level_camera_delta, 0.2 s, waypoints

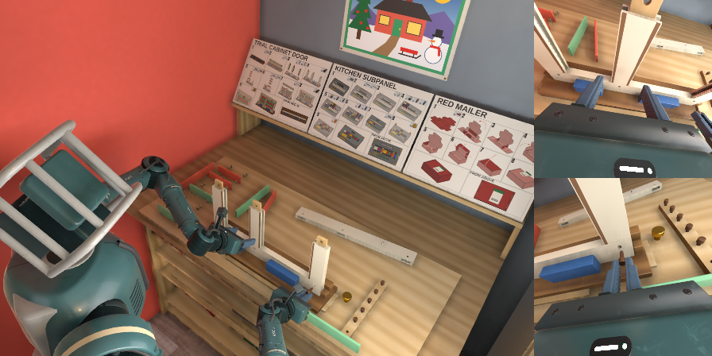R 148 1086 839, 56 43 71, 78 2 -63, 11. L -51 989 988, 53 53 66, 78 0 -63, 66. Base. Camera 1154, 2 61 80, 100 -3 0

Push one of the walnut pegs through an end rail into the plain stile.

R499501503499499499490 L500501501499501500500 B500500500
